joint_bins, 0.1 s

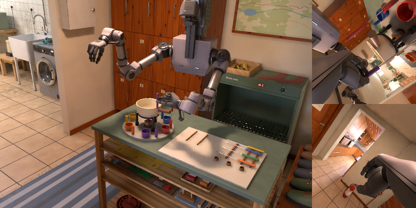R joints 60 26 100 28 -95 0, 644 -406 500, 46 -2 -89, 89 9 45, 30, tips 15 25 125, 22 69 125, 5 70 125, -11 40 66, -27 38 59. L joints 33 -5 90 94 -108 -147, 519 -39 271, 29 -96 -1, 96 29 3, 7, tips 15 -36 124, 21 -59 125, 5 -59 125, -12 -43 56, -28 -41 50. Torso joints 731. Base. Camera 1909 585 931, -83 -38 -41, -43 90 3

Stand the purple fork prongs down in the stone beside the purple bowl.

128 128 128 128 128 128 79 128 128 128 128 128 128 128 128 128 128 128 128 128 128 128 129 129 127 128 128 128 0 128 128 128 128 128 128 128 128 128 128 128 128 128 128 128 128 128 128 128
